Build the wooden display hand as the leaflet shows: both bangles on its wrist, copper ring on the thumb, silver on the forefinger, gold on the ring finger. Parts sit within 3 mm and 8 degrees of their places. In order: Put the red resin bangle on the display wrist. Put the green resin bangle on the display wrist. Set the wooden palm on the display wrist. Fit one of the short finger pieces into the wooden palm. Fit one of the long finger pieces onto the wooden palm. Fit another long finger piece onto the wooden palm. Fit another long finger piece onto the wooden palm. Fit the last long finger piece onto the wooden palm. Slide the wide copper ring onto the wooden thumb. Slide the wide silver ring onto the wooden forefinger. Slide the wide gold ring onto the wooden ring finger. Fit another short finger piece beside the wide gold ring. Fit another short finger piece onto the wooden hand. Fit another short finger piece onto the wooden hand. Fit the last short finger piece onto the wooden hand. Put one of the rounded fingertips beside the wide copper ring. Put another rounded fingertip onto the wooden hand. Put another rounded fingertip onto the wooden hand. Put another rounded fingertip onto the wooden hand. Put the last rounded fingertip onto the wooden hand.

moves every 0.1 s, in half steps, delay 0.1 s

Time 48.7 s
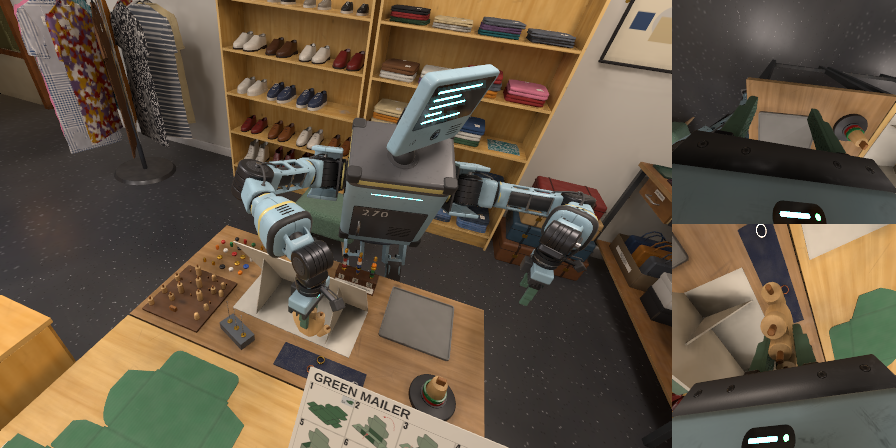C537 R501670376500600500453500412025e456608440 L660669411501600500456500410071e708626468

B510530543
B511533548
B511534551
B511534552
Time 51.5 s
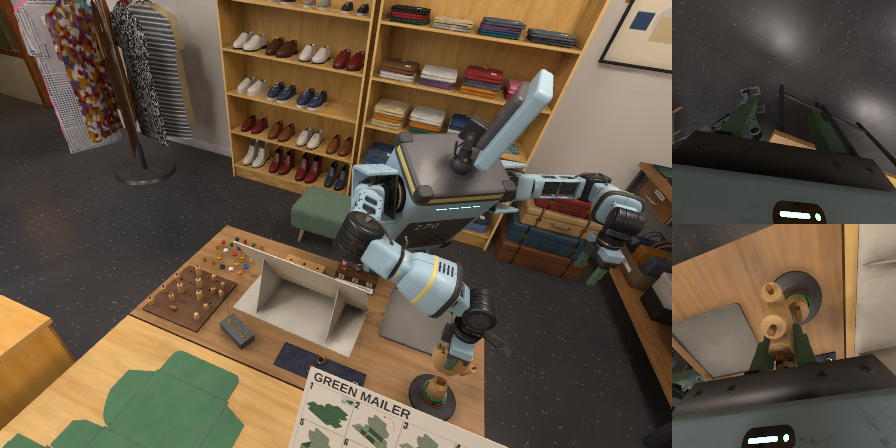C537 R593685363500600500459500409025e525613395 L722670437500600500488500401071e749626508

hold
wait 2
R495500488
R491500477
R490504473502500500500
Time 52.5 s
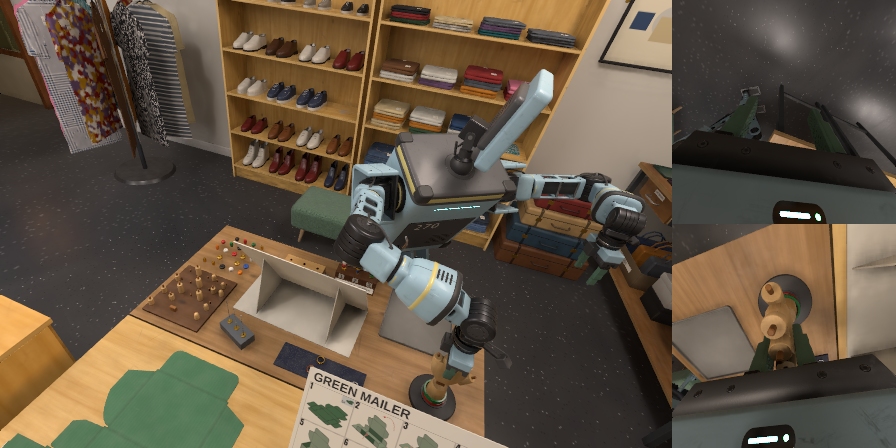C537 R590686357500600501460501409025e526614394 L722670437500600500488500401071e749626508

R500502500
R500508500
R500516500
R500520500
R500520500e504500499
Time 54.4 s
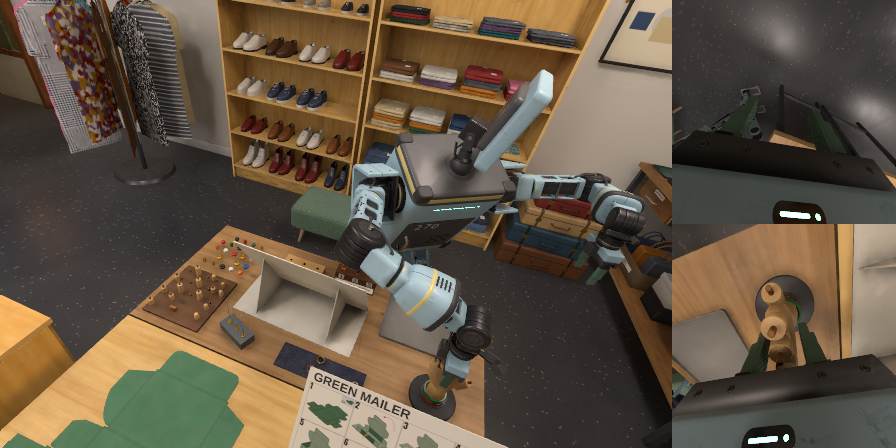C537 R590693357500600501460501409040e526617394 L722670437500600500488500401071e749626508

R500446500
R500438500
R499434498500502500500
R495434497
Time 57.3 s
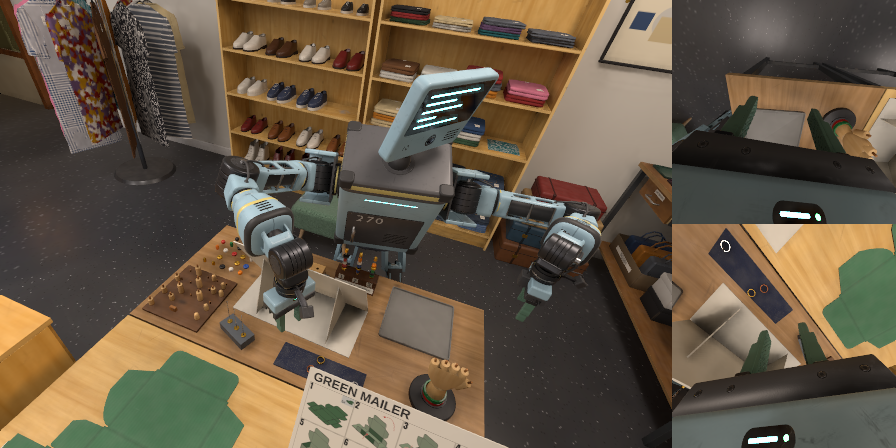C537 R483664373500600500425500434040e447605435 L645670395500600500451500413071e701625452

B496463449
B497464451
B497466453
B497468457
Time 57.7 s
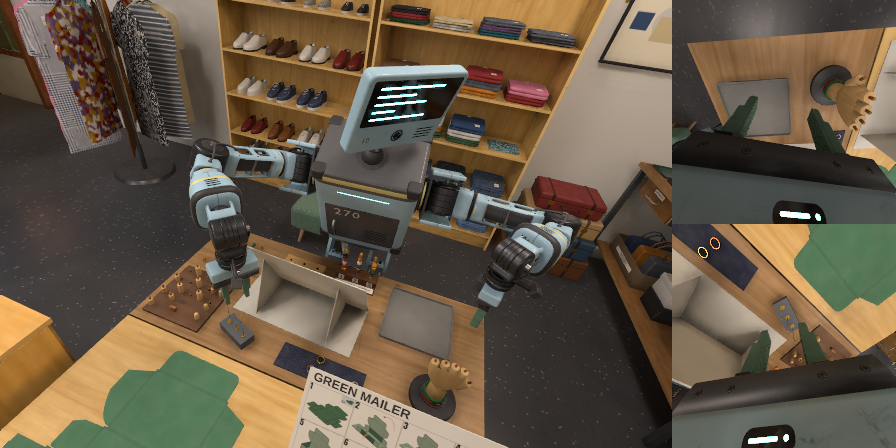C537 R448664390500600500416500446040e422605458 L612670388500600500438500421071e675625436

B497471460
B498473464
B498476468
B498480472
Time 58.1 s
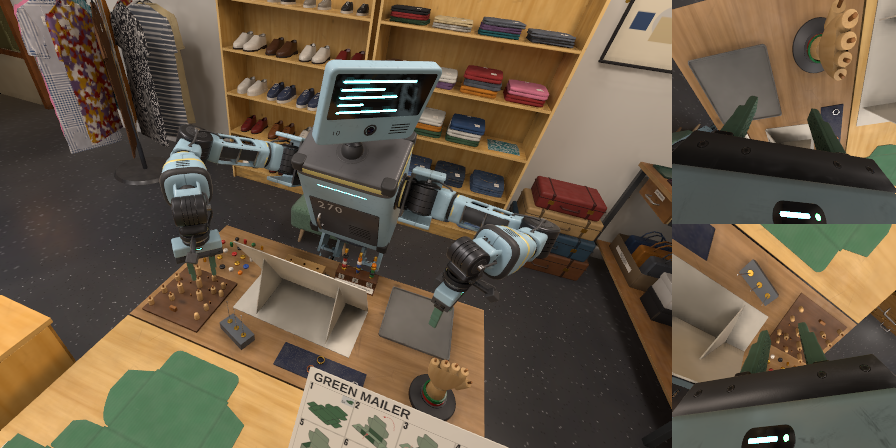C537 R424664407500600500410500456040e404605479 L585669386500600500429500429071e653625425

B499484477
B499487482
B499491487
B500495493
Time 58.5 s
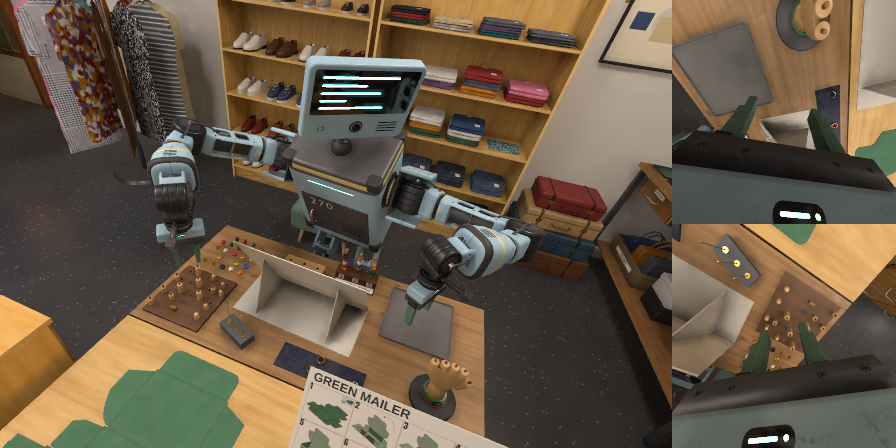C537 R411664418500600500407500462040e395605492 L571670386500600500425500434071e640625420

hold
hold
hold
hold
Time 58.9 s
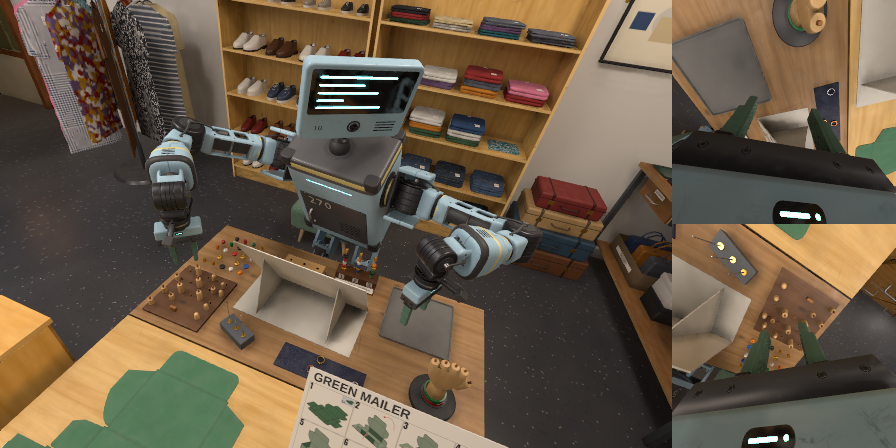C537 R410664419500600500407500463040e394605494 L570670385500600500424500434071e638625419

hold
R489512503500500500485
R477526509
R461546515
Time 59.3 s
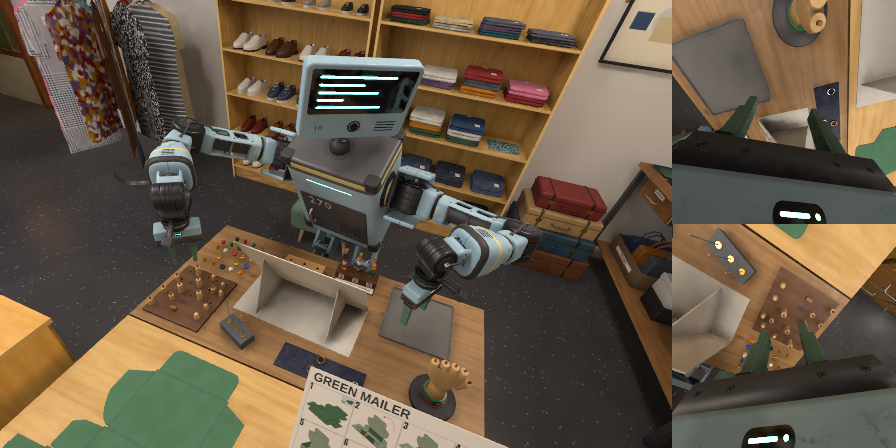C537 R408666419500600500407500463040e394605494 L569670386500600500424500434071e638625419

R449560520500502500500
R443568522
R441570522
R443574520
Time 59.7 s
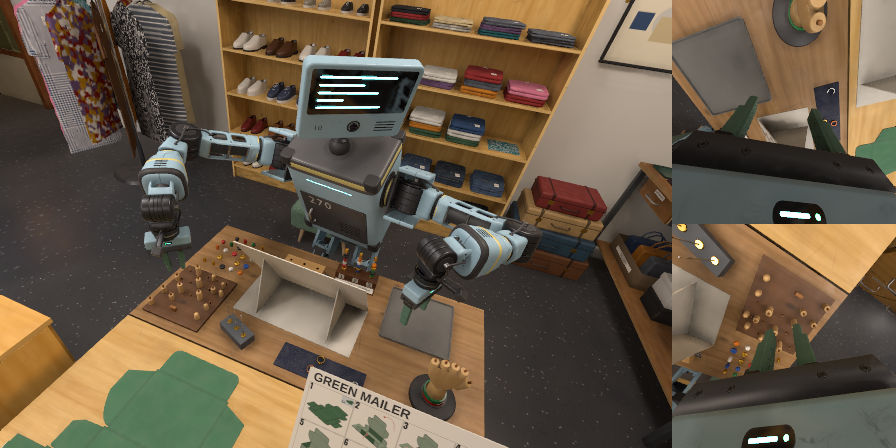C537 R397679423500600501407500464025e389612498 L569670386500600500424500434071e638625419

R447578520498502500500e486536515
R459582516e491530510
R468580512e494536500
R484566506e497532495
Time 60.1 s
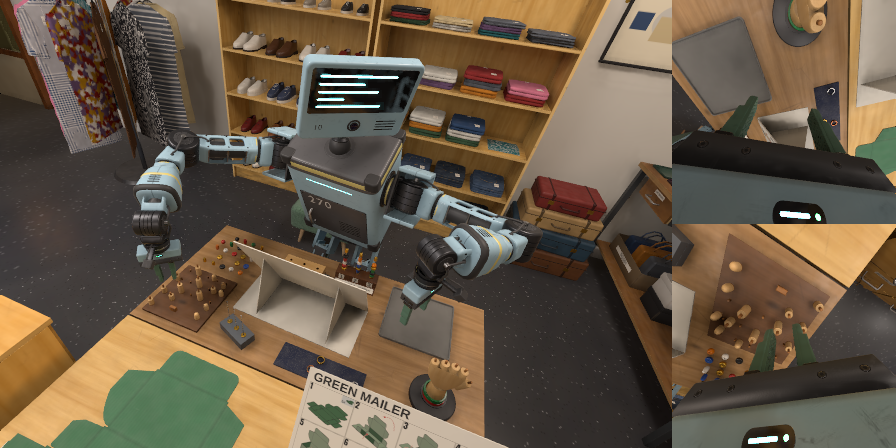C537 R387696427501600500407501465025e386620501 L569669386500600500424500434071e638625420

R495548505
R500522500
hold
hold
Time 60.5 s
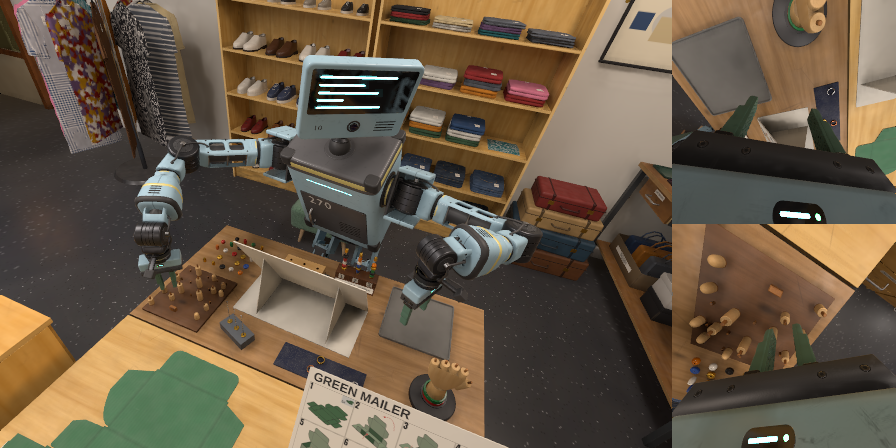C537 R385705428500600500406500465025e386625501 L569669386500600500424500434071e638625419

hold
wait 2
R498524500
R498548500
R500560502
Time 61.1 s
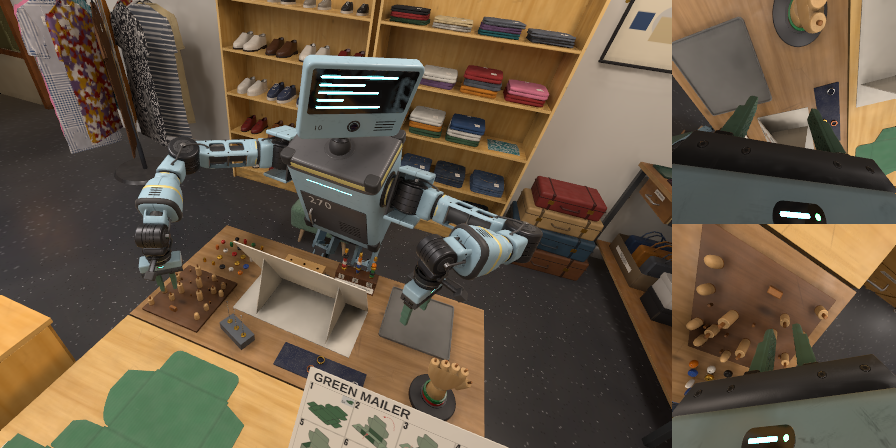C537 R385708428500600500406500465025e386626500 L569670386500600500424500434071e638625419

R498554500
R500534500
R500510500500502502500
R500500500
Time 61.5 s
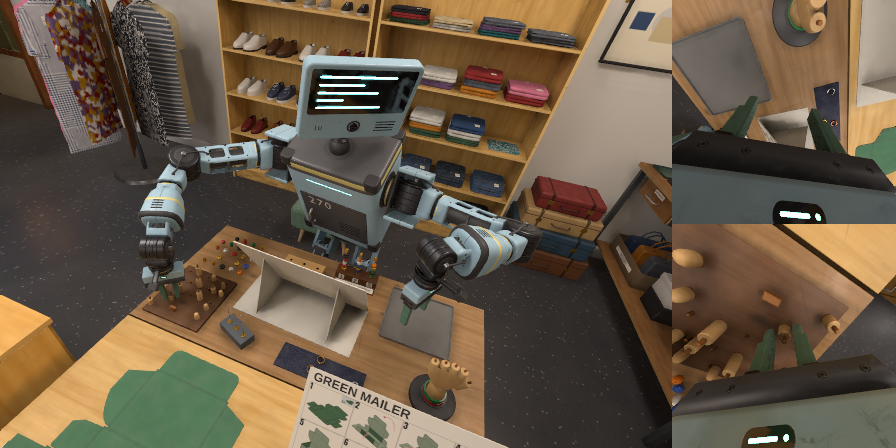C537 R385717428500600500406500465025e387631498 L569670386500600500424500434071e638625419

R500500500500500500500
hold
R500500500500500500475
hold
hold
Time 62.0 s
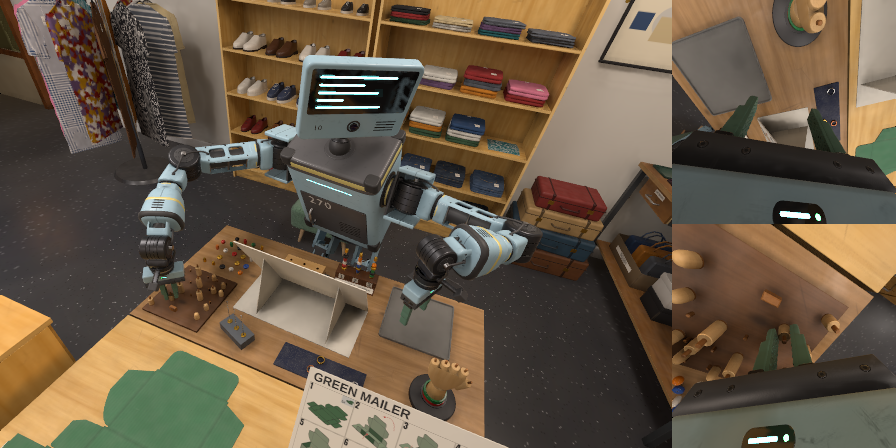C537 R385717428500600500406500465016e387631498 L569670386500600500424500434071e638625419

hold
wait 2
R504478499
R511454499498500500500
R521428497497498497500e495458519
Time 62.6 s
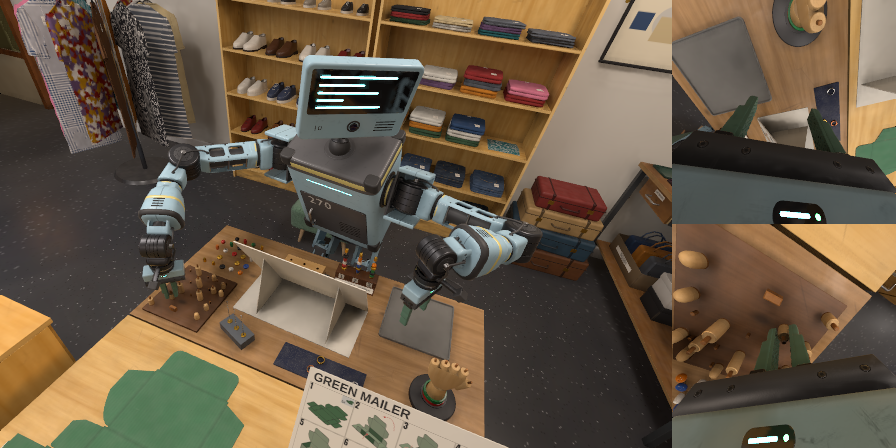C537 R385714428500600500406500465016e387630498 L569670386500600500424500434071e638625419

R533412498495498497500
R540400498495498497500
R544400497495498497500
R547400495493498496500
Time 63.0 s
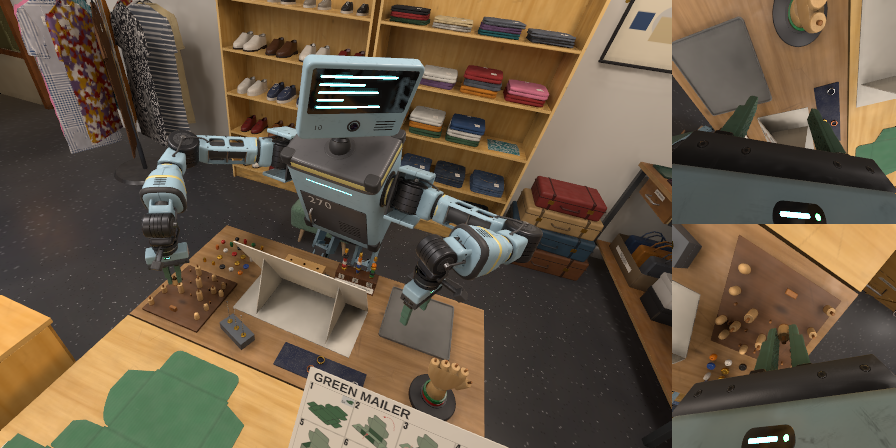C537 R393695427502600495407500464016e385621503 L569670386500600500424500434071e638625419

R547402495495498497500e504456516
R544402497495498497500e508452510
R542406496495498497500
R533428498
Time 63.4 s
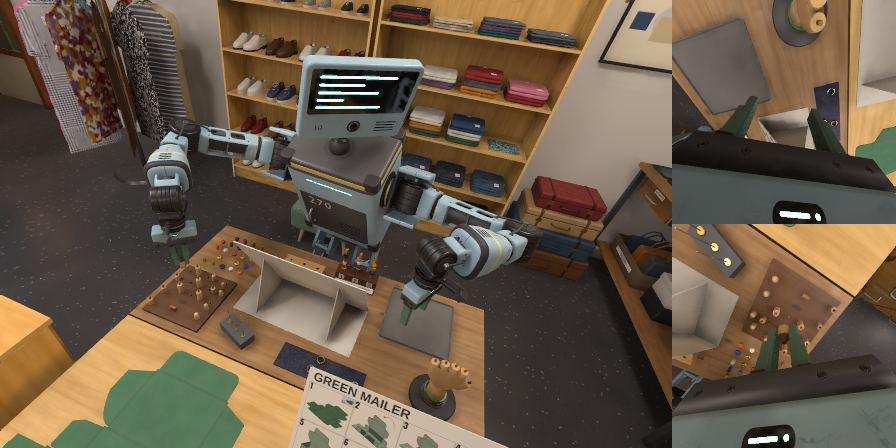C537 R403673427504599490407500462016e386611507 L569670386500600500424500434071e638625419

R525452498496500499500
R511476499
R502490499
hold
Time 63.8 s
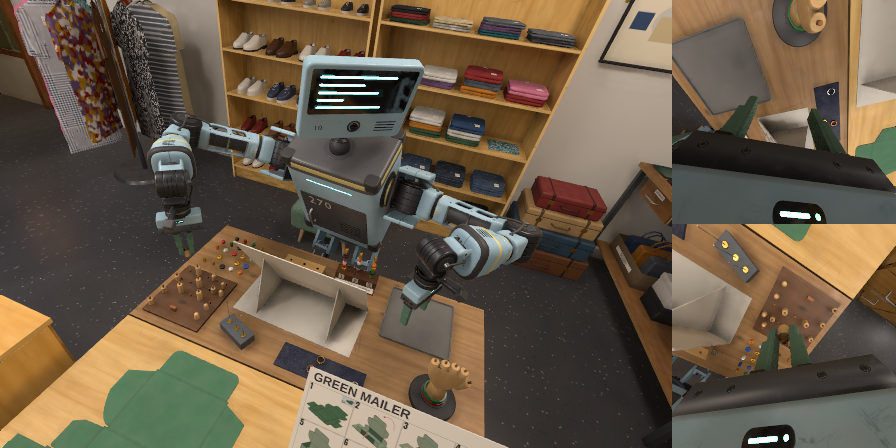C537 R407664427505599488407500462016e387607508 L569670386500600500424500434071e638625419

hold
hold
B499504505
B497510514
B495516524
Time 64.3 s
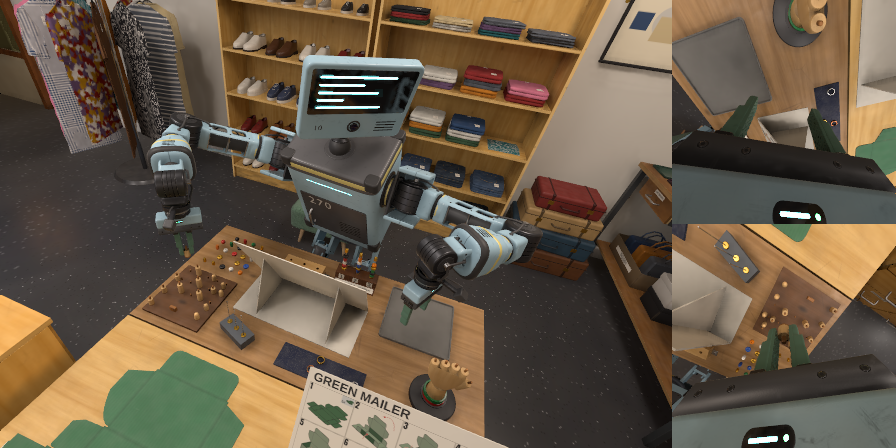C537 R408664426505599488408500462016e388607507 L570669386500600500425500434071e639625420

B493522532
B492527539
R502500500 B491531545
B490533549
